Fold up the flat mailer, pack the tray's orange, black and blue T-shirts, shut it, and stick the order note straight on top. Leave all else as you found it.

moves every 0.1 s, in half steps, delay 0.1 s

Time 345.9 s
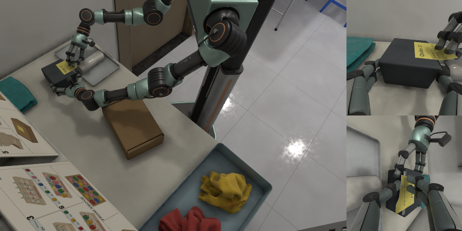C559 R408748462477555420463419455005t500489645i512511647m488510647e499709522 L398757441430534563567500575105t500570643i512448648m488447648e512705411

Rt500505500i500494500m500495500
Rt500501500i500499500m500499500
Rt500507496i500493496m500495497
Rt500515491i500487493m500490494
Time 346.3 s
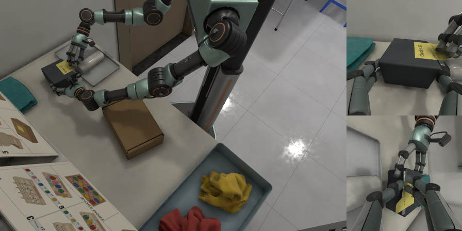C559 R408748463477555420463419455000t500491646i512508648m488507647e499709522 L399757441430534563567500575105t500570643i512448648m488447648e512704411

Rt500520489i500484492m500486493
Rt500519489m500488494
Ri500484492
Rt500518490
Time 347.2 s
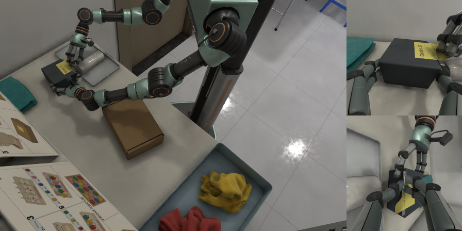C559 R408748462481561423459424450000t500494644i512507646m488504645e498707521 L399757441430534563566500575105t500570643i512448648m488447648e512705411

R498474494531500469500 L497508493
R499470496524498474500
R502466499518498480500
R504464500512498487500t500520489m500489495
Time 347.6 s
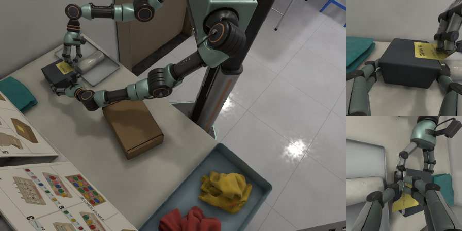C559 R407746461497578438444447436000t500492646i512506646m488502644e487697515 L398757441430534563567499575105t500570643i512448648m488447648e512705411

R507462502507498491500
hold
R503494501t500517490i500488495m500490495
R499502498502500499500t500513493i500492497m500492496 Lt500468503i500518500m500518500
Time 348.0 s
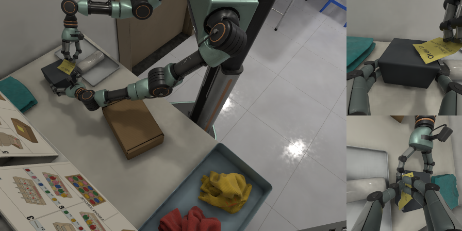C559 R408741462500580441442452434000t500493645i512503645m488503645e485695514 L399757441430534563566499575105t500568644i512447648m488446648e512704411

Rm500491496 L497508493t500465503i500520500m500520500
hold
R500498500498500501500 Lm500521500
R501484502489500511500
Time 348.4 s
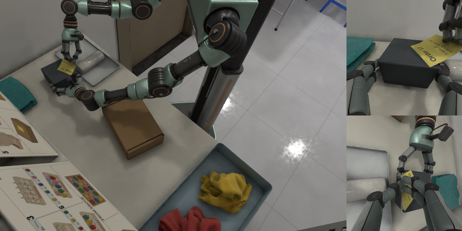C559 R408741462500581441442452434000t500494645i512504645m488503645e486695514 L399757441430534563566499575105t500568644i512447648m488446648e512705411

R505470507479500523500
R506466510474500527500t500513493i500491496m500489494
R506470510472500528500
R502474506474500527500t500515492i500489495m500487493
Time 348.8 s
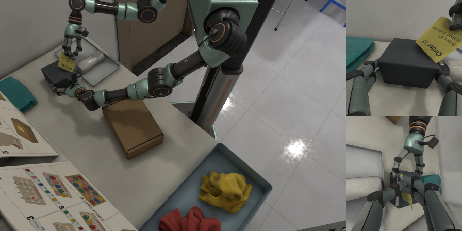C559 R409735463489571430450435442000t500494645i512504645m488503645e492702518 L399757441430534563566499575104t500568644i512447648m488446648e512705411

R502478506476500526500t500513494i500491496m500489495
R501484504483500517500t500512494
hold
Rm500489494
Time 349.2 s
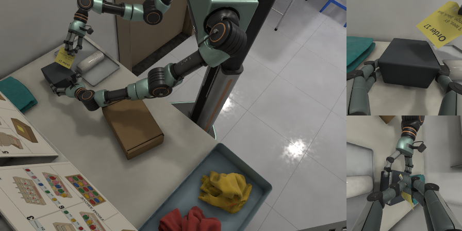C559 R409731465479557421462420453000t500494645i512504646m488503645e499708523 L399757441430534563566499575104t500568644i512447648m488446648e512704411

hold
R502498499500502500500 Lt500474503i500515500m500516500
R510488513496514500500 L499504496t500491502i500505500m500505500
R519480527491528499500 L501500497t500501500i500499500m500499500
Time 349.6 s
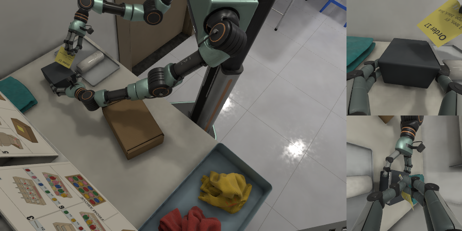C559 R409730465476556421460420456000t500494645i512504646m488503645e501710524 L399757441430534563566499575105t500569643i512447648m488446648e512705411

R527476537489534500500 L502500499t500502500i500498500m500498500
R528478539489534498500 Lt500502500i500496500m500496500
R523486543489534498500t500511495m500488494 Lt500502500i500495500m500495500
R519492544489534498500t500513493i500490495m500487492 L506494498t500504502i500486500m500487500
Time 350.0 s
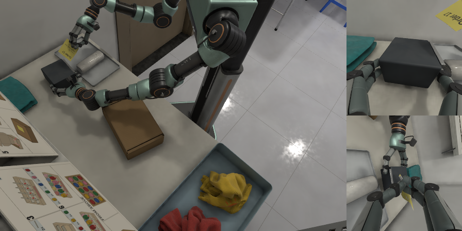C559 R414726474457551425450418473000t500494645i512504646m488503645e515717530 L399757441428534561565500576113t500573643i512443648m488442648e514706412

R517496545489532500500t500511495i500491496m500488494 L521480483i500487499m500488499
R516498541491530499500 L543466468t500500502i500490499m500491499
R517498538491530499500 L558452462501504502500t500497501m500496499
R518498542489532500500 L566440470501510502500t500496501
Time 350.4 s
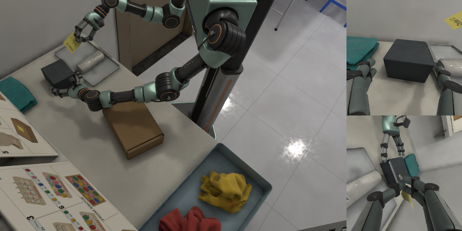C559 R416726482443547432445417489000t500494645i512504646m488503645e523720534 L404753437428535560564500576126t500575645i512431647m488431647e521711411

R518500547489534500500 L569434480503518501500
R517500549489534498500 L569432490503524501500
R515500550489536498500 L569432501503528501500t500491500i500507500m500508500
R516500547489536500500 L569434512503528501500t500488500i500511500m500511500
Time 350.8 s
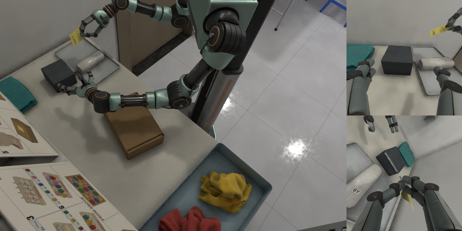C559 R419726494427542446444418512000t500494645i512504646m488503645e537722540 L420738434438534571576500566122t500570646i512431647m488431647e535717405

R517500545489534500500t500512494m500487492 L569444529503528503500t500489500i500511500m500511500
R518498547489534500500t500511495m500488493 L566456549503528503500t500492499i500510499m500510499
R513498538491528499500 L564464565503530503500t500494500i500510500m500511500
R506498521496516500500t500512494m500487492 L560470571503528501500t500495500i500511500m500511500
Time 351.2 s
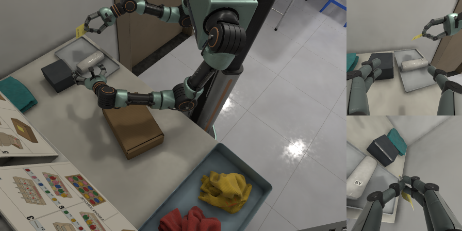C559 R422725503416539461448420531000t500494645i512504646m488503645e546722542 L434728443453532582587500549095t500558645i512445647m488446647e540719408

Rt500511495m500488493 L545478555503522501500t500494500i500511500m500512500
L523488527t500493500i500511500m500511500
L507496506500504500500t500492500i500510500m500505500
Lt500491500i500505500m500505500
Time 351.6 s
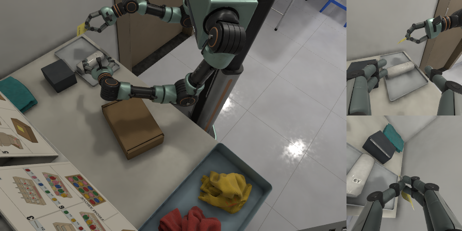C559 R422726504416539463449420532000t500494645i512504646m488503645e547722541 L440726451461531587591500541075t500550646i512458647m488458647e541720412

Lt500491500i500504500m500504500
Lt500496500i500500499m500501500
Lt500495500i500508499m500507499
R505498502 L501498502t500497500i500501500m500501500
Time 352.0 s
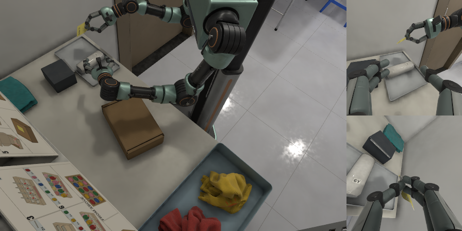C559 R422725504416539463449420532000t500494645i512504646m488503645e547722541 L440726451461531587591500541064t500543646i512462646m488461647e541720412

Lt500491499i500506499m500507499
Lt500498500i500498500m500499500
Rt500510495m500487492
hold
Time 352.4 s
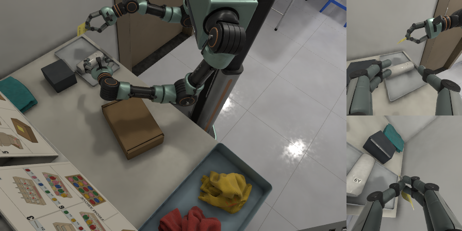C559 R422725504416539463449420532000t500494645i512504646m488503645e547722542 L440726451461531587591500541056t500537645i512465646m488465646e541720412

hold
B497504503
B492512509
B486521516
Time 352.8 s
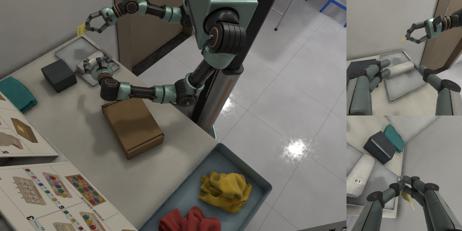C559 R423726502416539462448420532000t500494645i512504646m488502645e548722540 L441726449460531586591500542059t500539646i512463646m488463646e543720410

B481530522
B475538528
B470546534
B466551538
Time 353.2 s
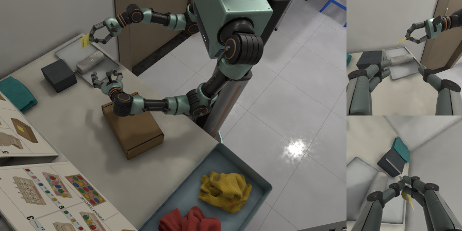C559 R432726481419539457447420528000t500494645i512504646m488502645e553722529 L454726429455531584588500547059t500539646i512463646m488463646e555720400

B463555541
B461556543
B460558545
B461556543
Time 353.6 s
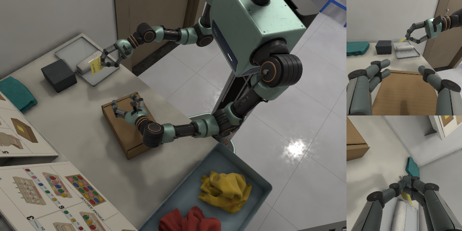C559 R455725439425539446443420521000t500494645i512504646m488502645e569722503 L484726391444531577581500559059t500539646i512463646m488463646e590720375

B462555542
B466550538
B469547536
B473540530
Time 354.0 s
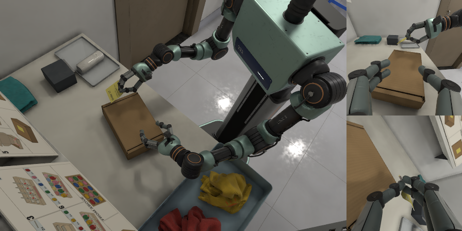C559 R478725407432539438442420514000t500494645i512504646m488502645e584722483 L513726363435531570573500568059t500539646i512463646m488463646e620720359

Rt500509496m500486492 B479532524
B484524518
B490514512
hold
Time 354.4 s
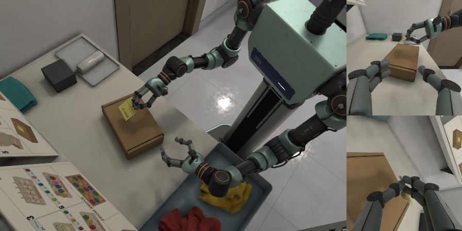C559 R491725393435539435441420511000t500494645i512504646m488502645e591722475 L527725350432531566570500572059t500539646i512463646m488463646e633719353

hold
hold
R501498502
hold
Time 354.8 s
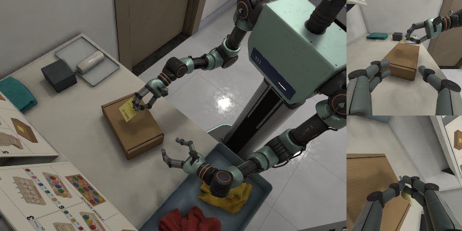C559 R490726393436539434441420511000t500494645i512504646m488502645e592722474 L527726351432531566569500572059t500539646i512463646m488463646e635719352

hold
hold
hold
R500502500 L496496501
